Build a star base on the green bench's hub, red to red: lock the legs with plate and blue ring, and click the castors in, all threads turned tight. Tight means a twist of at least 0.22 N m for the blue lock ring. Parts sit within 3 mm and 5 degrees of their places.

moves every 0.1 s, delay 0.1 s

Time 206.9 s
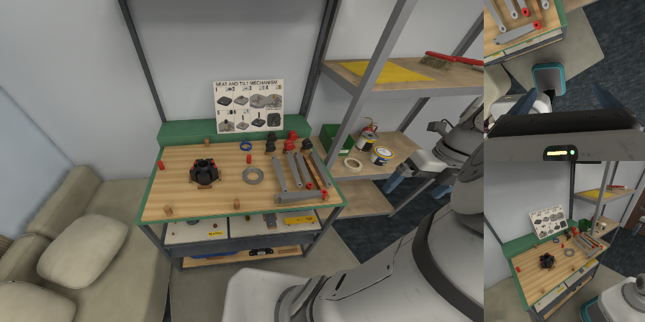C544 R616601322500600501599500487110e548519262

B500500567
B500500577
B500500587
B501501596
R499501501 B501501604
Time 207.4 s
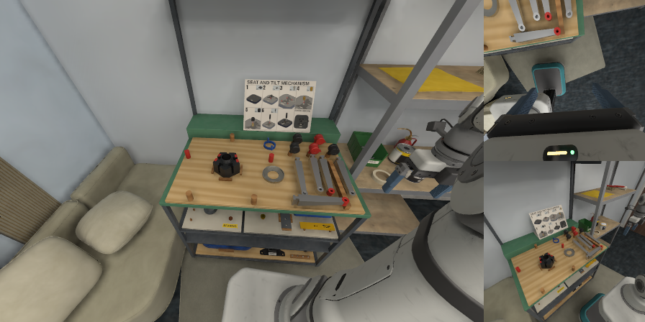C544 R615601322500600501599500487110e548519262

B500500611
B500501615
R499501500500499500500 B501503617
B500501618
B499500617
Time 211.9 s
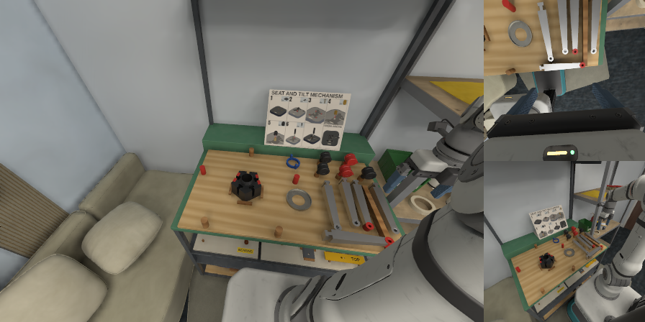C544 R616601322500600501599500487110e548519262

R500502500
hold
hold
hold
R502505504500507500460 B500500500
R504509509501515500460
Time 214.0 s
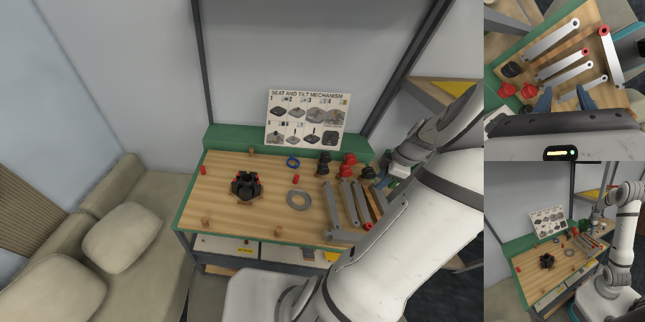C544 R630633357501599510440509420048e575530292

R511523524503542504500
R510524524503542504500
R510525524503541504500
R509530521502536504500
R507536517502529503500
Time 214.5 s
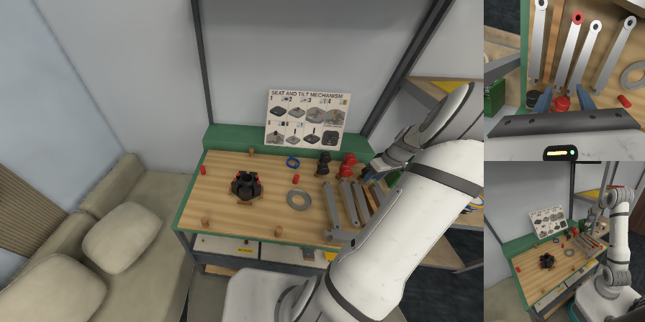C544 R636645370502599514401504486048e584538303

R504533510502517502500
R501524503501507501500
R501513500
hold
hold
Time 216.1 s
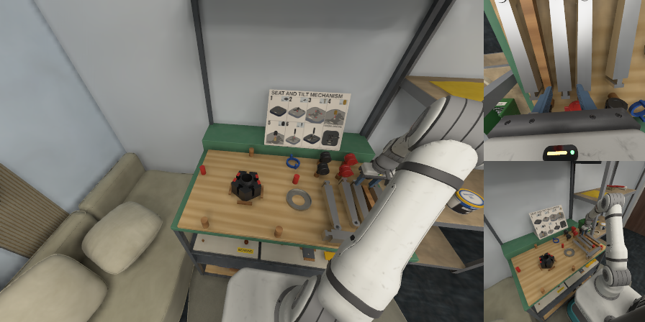C544 R638660375502599515401500515048e589545310

R500508500
R500515501
R501521503
R501524503
R500525503
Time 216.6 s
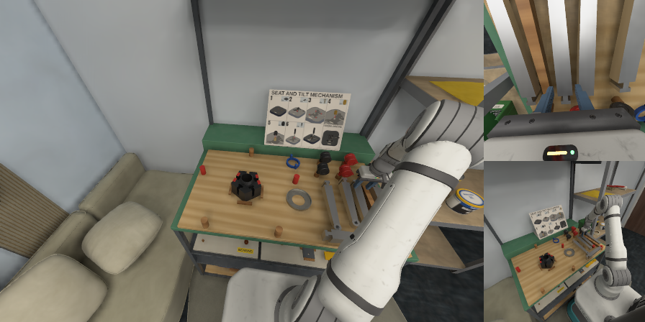C544 R638666375502599515401500515042e591548313

R500524503
R501521503
R501517502
R500509501
hold
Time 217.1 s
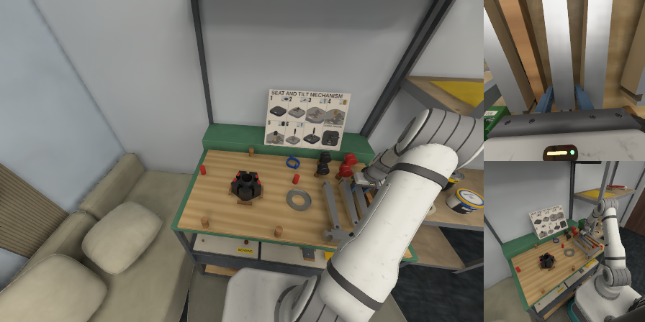C544 R639677377502599515401500515042e594554317

R500501500
hold
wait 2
R500501500500500500460
R500501500500500500460
R500501500500500500460
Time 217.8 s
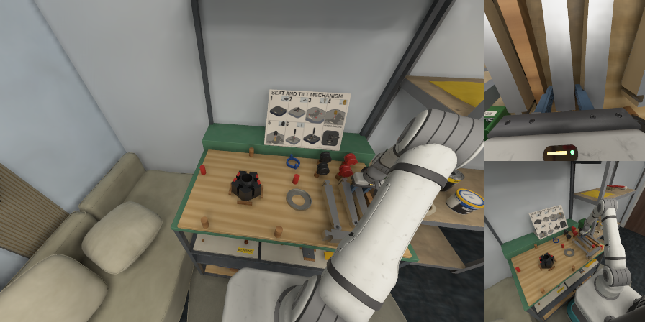C544 R639677377502599515401500515038e595555318

R500501500500500500465
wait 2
R500495499499500500500
R500486499497500500500
R499473499495500501500
R498461498493500501500
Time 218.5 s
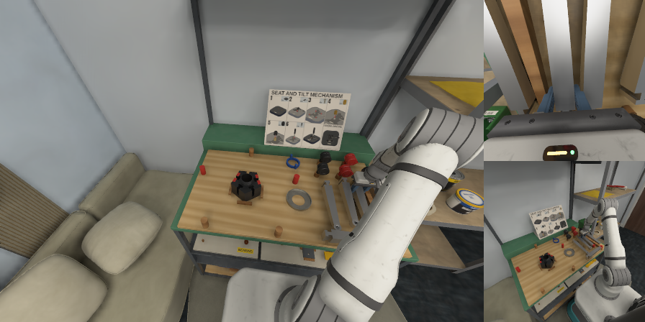C544 R639674377502599513401500515035e594554317

R491456499493495501500
R476459500493487501500
R460470503494480500500
R448483505497475500500
R442492506499471500500
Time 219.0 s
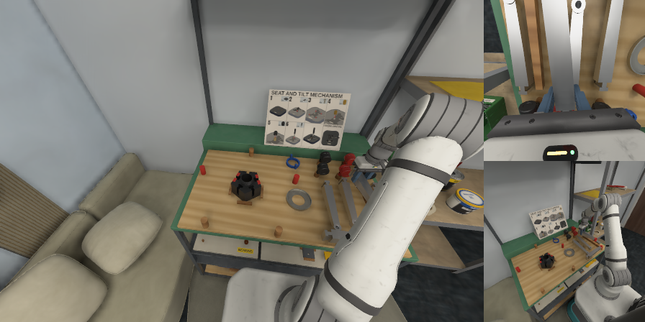C544 R629654377501600502400501497035e584545313

R441496507499470500500
R440498507499470501500
R441498507499470501500
R441498506500470500500
R440498507500470500500
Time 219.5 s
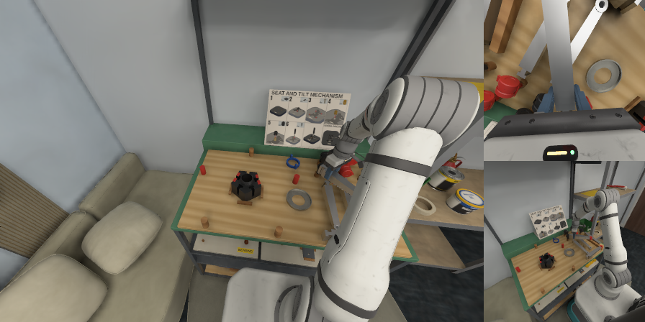C544 R597651380500600500417500445035e568538312

R440498507500470500500
R441497507499470501500
R441497507499470501500
R441497508500470500500
R440498507500470500500
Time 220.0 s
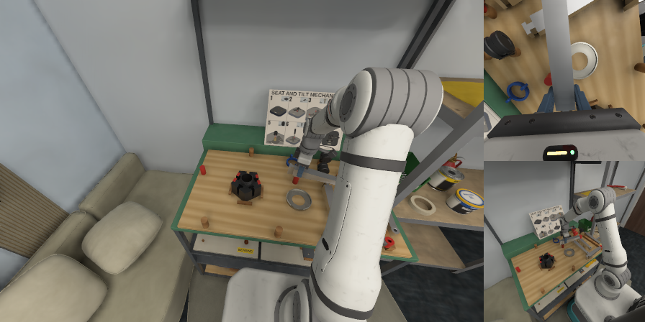C544 R564650384500600500460500408035e553535312

R441498507500470500500
R446501507500472500500
R455506506500477500500
R469510504500485500500
R485513502500493500500
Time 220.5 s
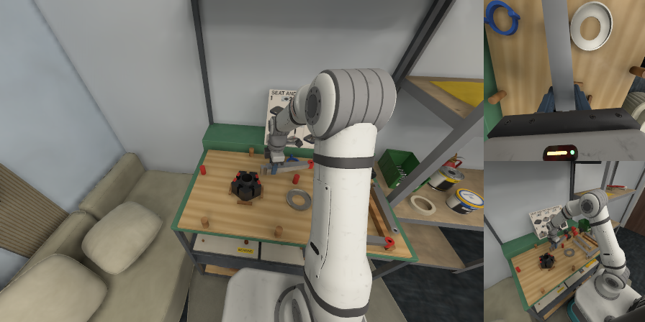C544 R535650387500600500512500401035e541536314

R496513501
R500511500
R501507500500500500500
R501503500
hold
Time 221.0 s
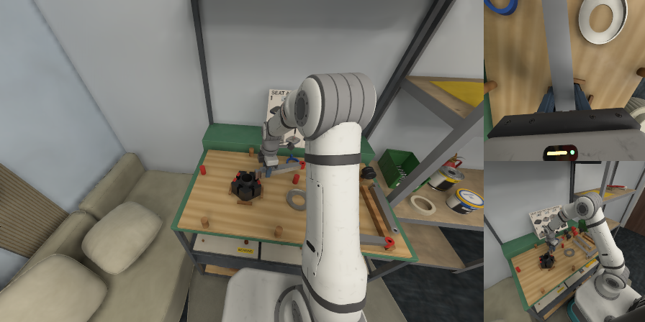C544 R531656388500600500518500402035e539538317

hold
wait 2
R499503499
R498507498
R498509498
R499509499
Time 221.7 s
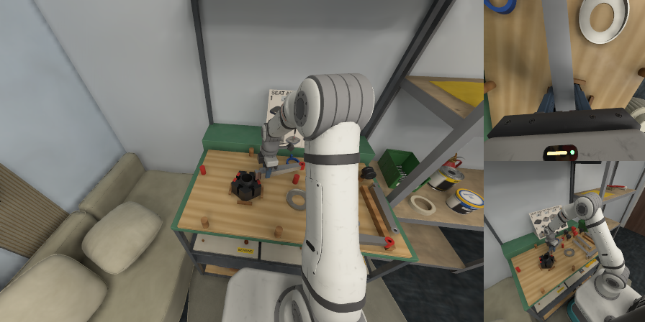C544 R530658388500600500518500402035e538539318

R500513500
R500518500
R500521500
R500521500501500500500
R500518499
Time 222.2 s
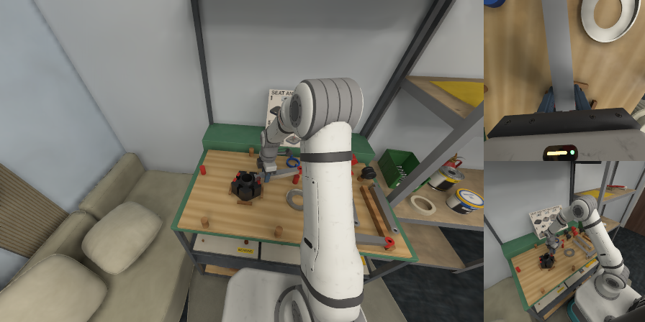C544 R530666388500600500518500402035e538542322

R501513499
hold
R500502500
R500501500
hold
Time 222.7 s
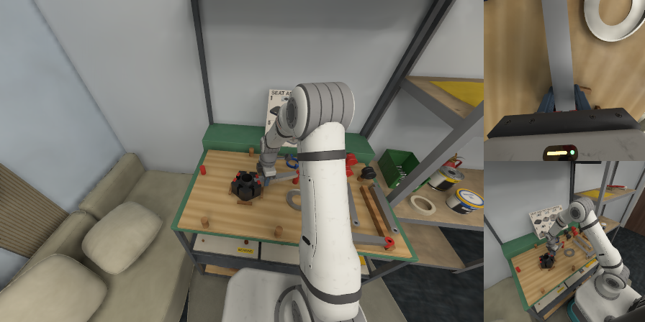C544 R530671388500600501518501402035e537545325

hold
R500502500500500500513
hold
hold
R500501500
R500495500
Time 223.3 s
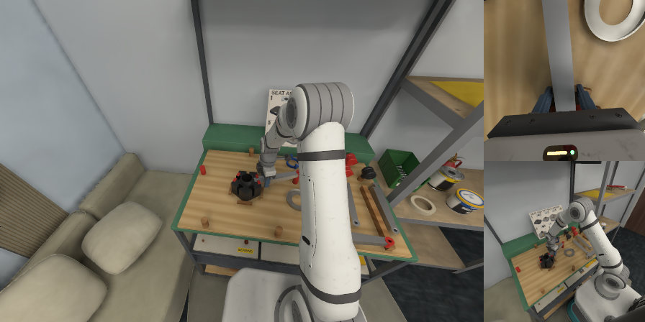C544 R530671388500600501518501402048e537545325

R500486500
R500475499
R500463499
R509458498501506500500
R524462495501517500500
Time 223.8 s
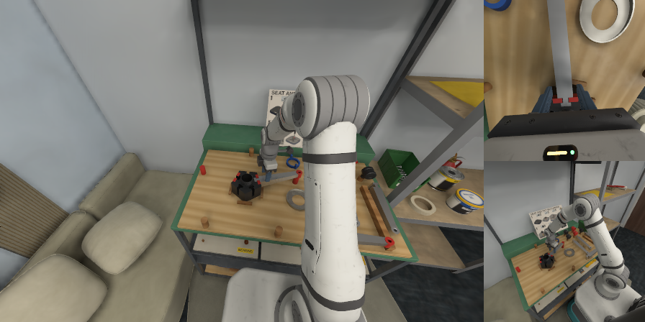C544 R530658388500600501517501402048e538540319

R539474492502528500500
R549488490502536500500
R554497489503539501500
R556499489503540501500
R556500488503541502500
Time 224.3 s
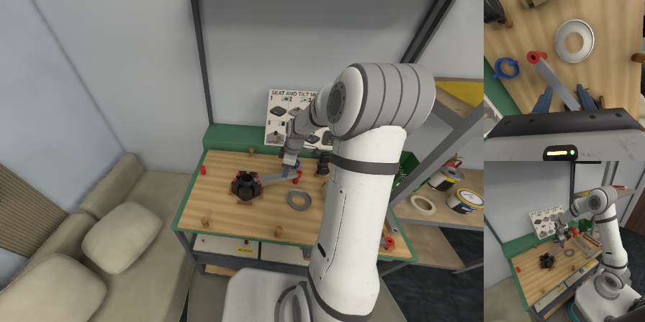C544 R554648383500600506459505409048e548532308

R555500488503541502500
R555500489503540502500
R555500489503540502500
R555500489503540503500
R555500489504540504500
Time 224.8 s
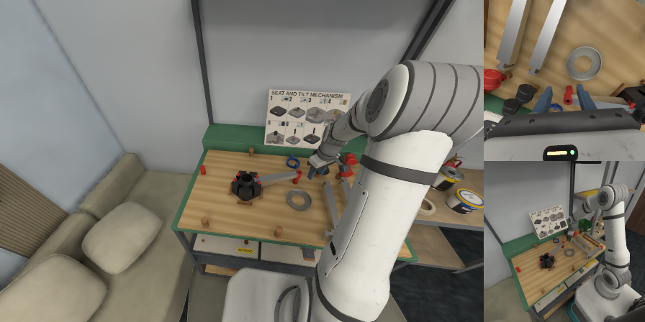C544 R584648377501599511407505463048e559531303

R548509490503535503500
R535524493502525502500
R520531497501514501500
R508528499501506500500
R501518499
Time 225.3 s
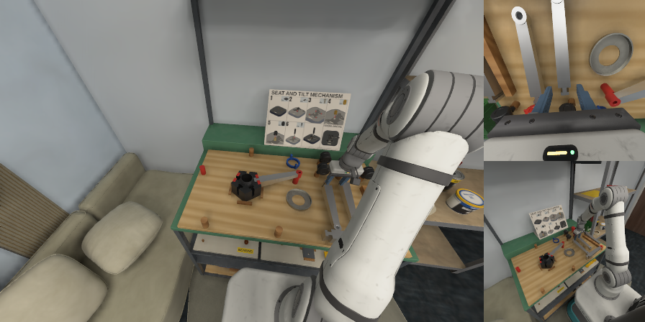C544 R604657373501599514401500511048e570534305

hold
R500502500
hold
hold
hold
R500508501499500500497
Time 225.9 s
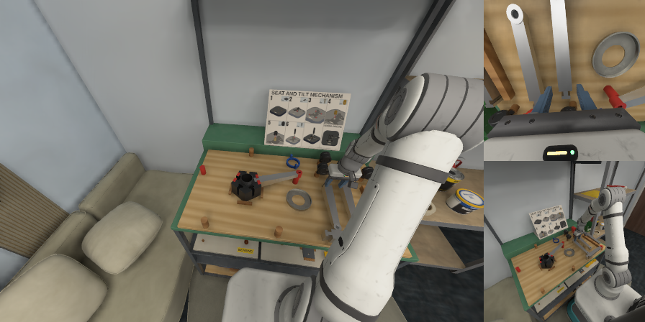C544 R604660373502599515401500511048e572536308

R500515502
R500522503
R500524503
R500525503
R501525503
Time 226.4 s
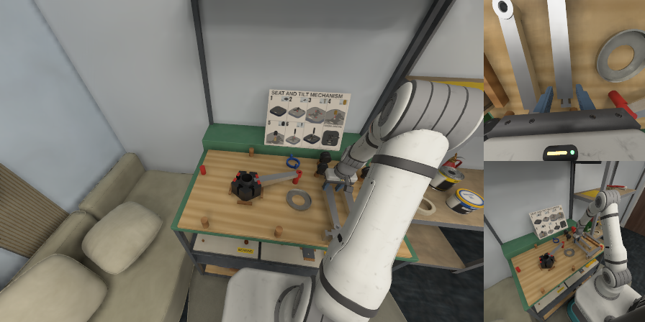C544 R604669374502599514401501511045e574540313

R501521502
R500516502
R500509501
hold
R500501500
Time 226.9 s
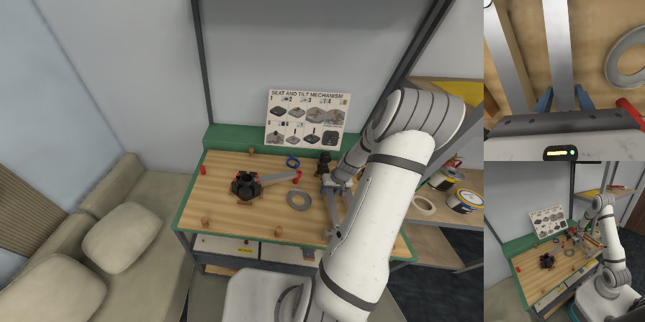C544 R604677375502599514401501511045e577545318

hold
R500501500500501500460
R500501500500501500460
R500501500500500500460
R500501500500500500464
hold
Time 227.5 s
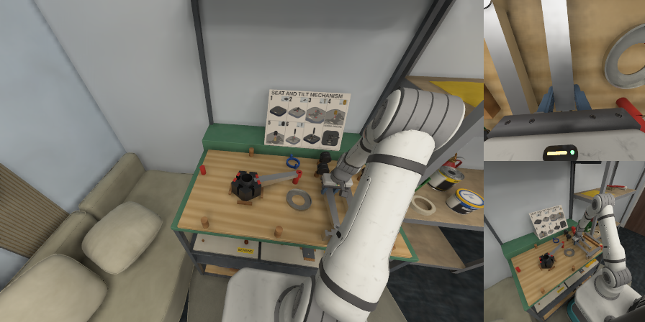C544 R604677376502599514401501512035e577545319

hold
R500499500
R500491499498500501500
R500479498496500501500
R500464498494499501500
R495454497492499501500
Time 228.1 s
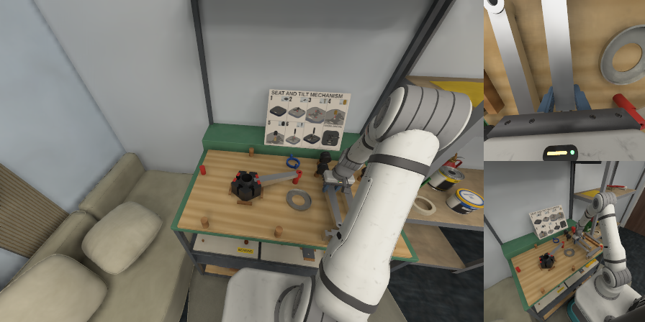C544 R604671375501599511401500512035e576543317

R481455496492496500500
R464463494494493500500
R449476493497490500500
R441487492498488501500
R438493492499487501500
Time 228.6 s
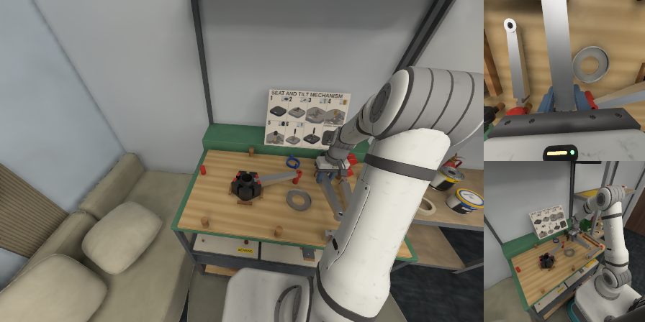C544 R587652372501600501400501500035e564534307

R437495492500486500500
R437495492500486500500
R437494492500487501500
R437495492500487501500
R436495492499487500500
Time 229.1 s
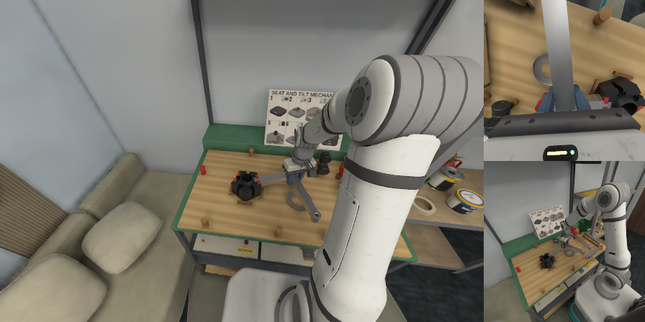C544 R553648368500600501403501475035e549528300

R436495492499487500500
R439497493500487501500
R449507494500489501500
R462517495500492501500
R479521498
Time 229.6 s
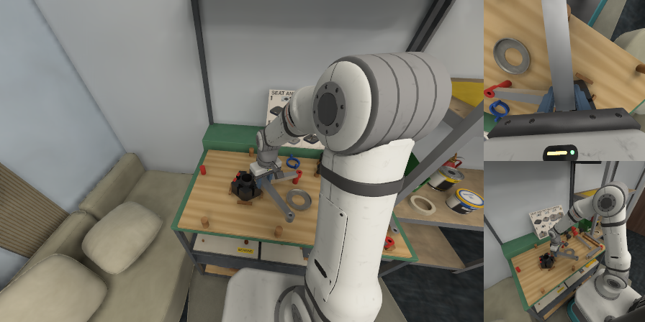C544 R523648364500600501411501454035e538527297

R493519500500498500500
R499515500
R500511500
hold
hold
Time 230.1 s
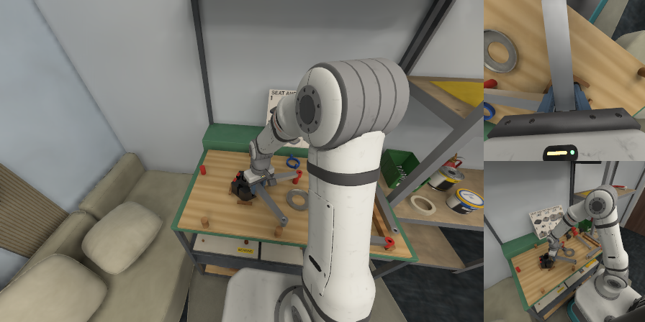C544 R519656364500600501412501452035e534530302

R500500499499500500500
hold
hold
R500504500499501500500
R500508500
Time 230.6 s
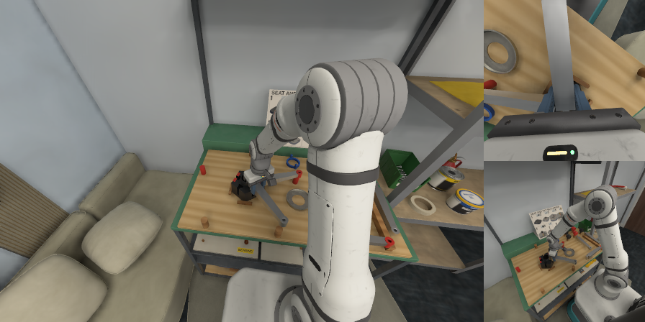C544 R519656364500600501412500452035e534530303

R500509500
R500509499
R500513499
R500518500499500500500
R500521500
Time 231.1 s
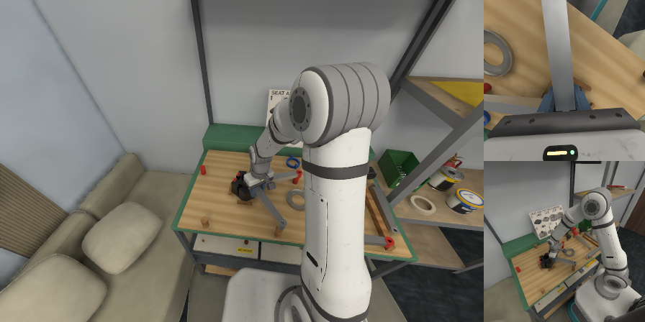C544 R519663364500600500412500453035e533532306

R500521500
R500517499
R500512499
R500506499
hold
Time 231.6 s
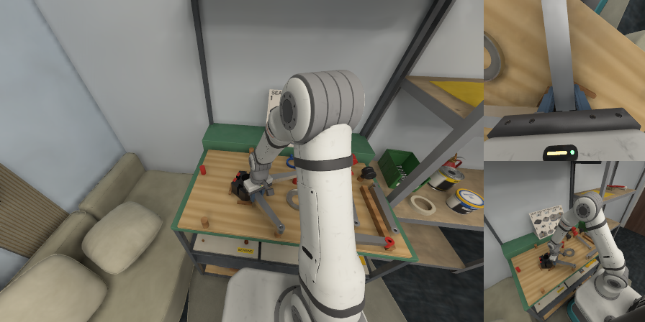C544 R519671364500600500412500453035e532536313

hold
hold
hold
R500503500500500500513
hold
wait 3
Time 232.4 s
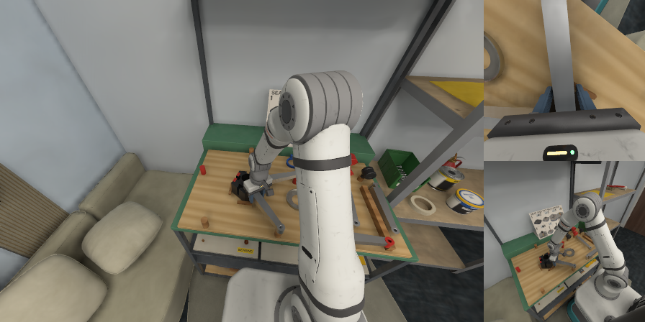C544 R519672363500600500412500453048e531537314

hold
R500495500
R500486500
R500474500
R501462500
R510458501500502500500
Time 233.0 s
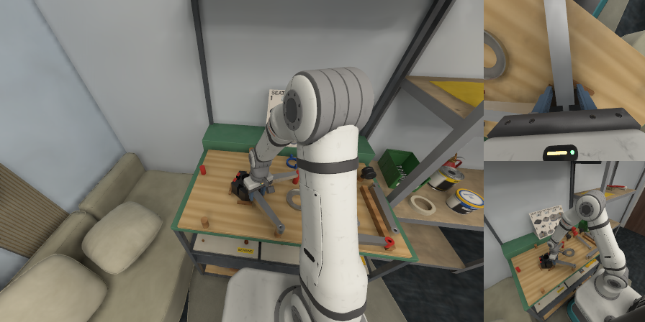C544 R519665364500600500412500453048e532534309

R527463503501505500500
R543475506502507500500
R554489507502509499500
R559497507502510499500
R561500507502511500500
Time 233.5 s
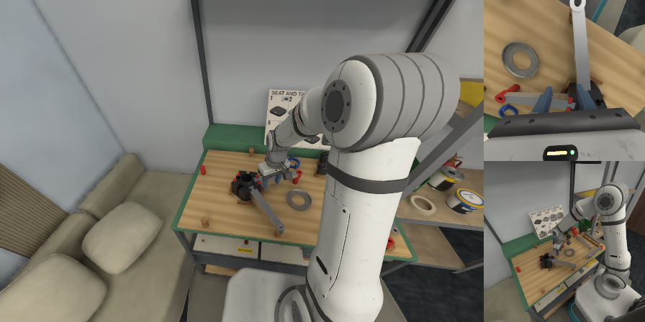C544 R535649366500600502408501462048e541527298

R561501507502511500500
R561502508502510499500
R561501509503510499500
R562501508503511499500
R562501507503511500500
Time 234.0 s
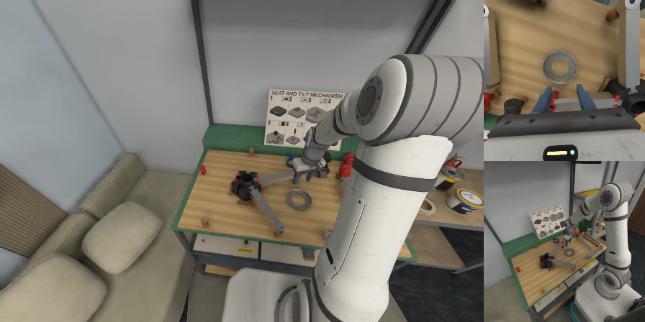C544 R568648370500600506402502480048e554528299

R561501508502510500500
R561501508502510500500
R561501508503511500500
R561501508503511500500
R561500508503510500500
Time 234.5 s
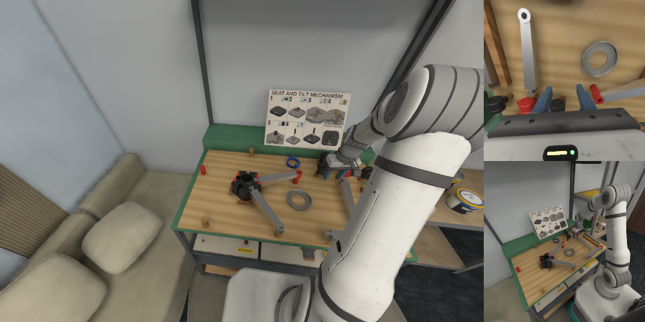C544 R601647374501599511400501500048e568532303

R553509507502509500500
R539524505502507500500
R523531503
R509528501
R501518500500501499500
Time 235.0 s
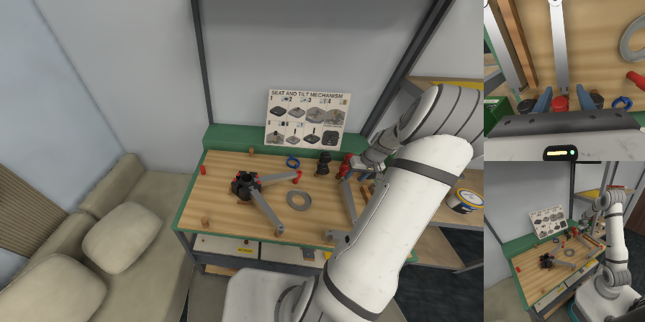C544 R626655377502599514401500514048e581541309

R499509500
hold
hold
hold
hold
R500508501500500500497
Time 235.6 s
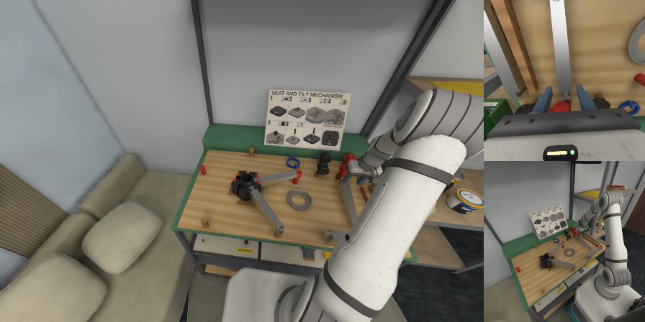C544 R626660377503599514401500515048e583543311

R500515502
R500521503
R500523503
R501525503
R501525504
